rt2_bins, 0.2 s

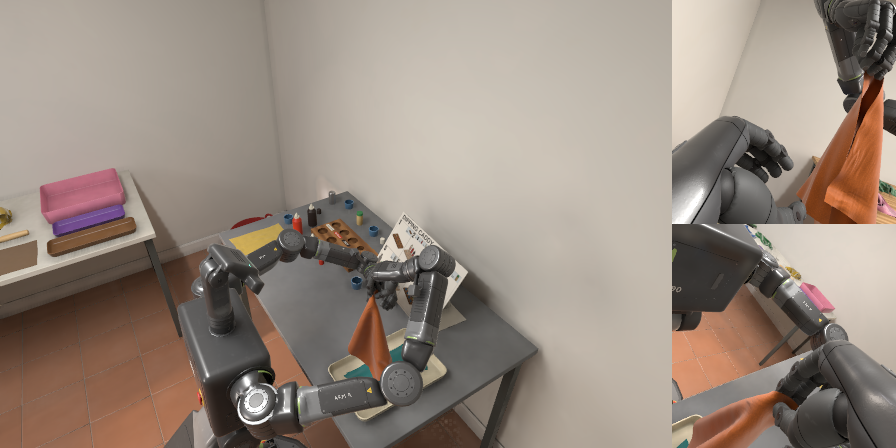R 430 -96 408, -14 19 -97, -56 79 24, 0, tips 15 47 121, 21 57 125, 4 54 124, -13 52 121, -27 54 109. L 510 17 232, -69 -67 -27, -51 71 -49, 32, tips 15 -24 124, 21 -70 125, 4 -71 125, -12 -72 122, -28 -74 109. Base. Camera -76 -811 1281, 38 72 -58, 87 -49 -2

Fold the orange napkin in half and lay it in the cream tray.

0 128 128 128 128 128 128 255 128 128 128 128 128 128 128 128 128 128 128 128 128 128 128 128 124 126 141 153 127 177 128 127 129 128 128 129 128 128 129 128 130 128 128 128 128 128 128 128
